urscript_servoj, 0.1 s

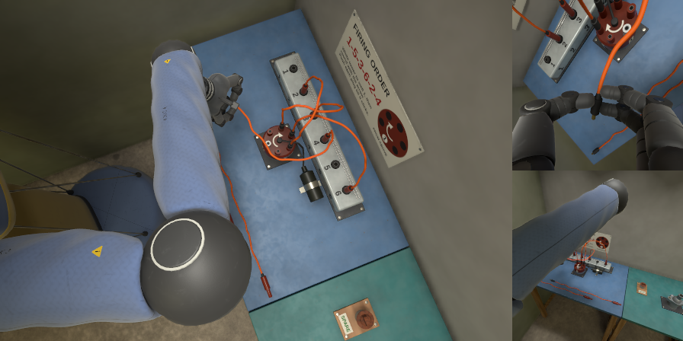R joints 106 27 -126 114 -55 -20 -36, 771 -108 186, 38 1 -93, -82 -47 -33, 6, tips 0 -15 157, 15 13 160, -15 13 160. Torso joints 901. Base. Camera 651 -466 1121, 9 15 -98, 88 -48 0
servoj([1.8533, 0.4757, -2.1990, 1.9863, -0.9649, -0.3456, -0.6295])
rq_move(245)
set_thumb([0.000, -0.015, 0.157])
set_index([0.015, 0.013, 0.160])
set_middle([-0.015, 0.013, 0.160])
set_torso([0.901])
set_base([0.000, 0.000, 0.0000])

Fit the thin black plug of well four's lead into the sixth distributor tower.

servoj([1.8422, 0.5127, -2.1857, 2.0540, -1.0289, -0.5066, -0.6857])
rq_move(255)
set_thumb([0.000, 0.001, 0.148])
set_index([0.015, -0.002, 0.152])
set_middle([-0.015, -0.003, 0.151])
set_torso([0.902])
set_base([0.000, 0.000, -0.0002])
